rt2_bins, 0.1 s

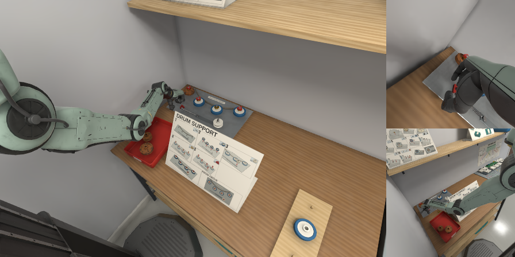R 712 323 31, 0 0 -100, 98 18 0, 21, tips 22 29 128, 22 84 130, 8 52 89, -13 49 80. Base. Camera 123 -403 855, 45 47 -76, 62 -77 -10

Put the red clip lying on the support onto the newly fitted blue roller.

0 129 126 129 128 130 123 209 128 128 128 128 128 128 128 128 128 128 128 128 128 128 128
